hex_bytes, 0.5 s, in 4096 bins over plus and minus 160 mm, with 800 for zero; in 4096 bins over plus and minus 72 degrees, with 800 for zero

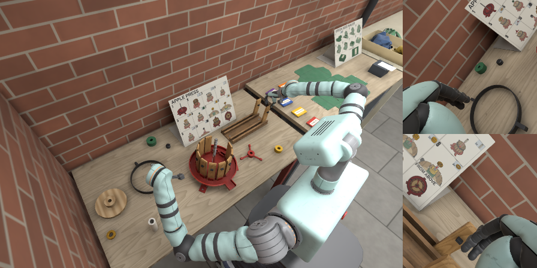R 441 915 1023, 0 100 0, -59 0 81, 25, tips 13 21 105, 18 58 106, 3 58 105. L -150 849 467, 0 100 0, 43 0 -90, 81, tips 13 10 103, 18 -89 104, 3 -90 105. Base. Camera 1092, 2 76 65, 100 -3 0

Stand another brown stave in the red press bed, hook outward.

7FE80499D7FD80C809DF380084E80080078F8018007A8800800800800800800800000800800800800800800800800800800800800
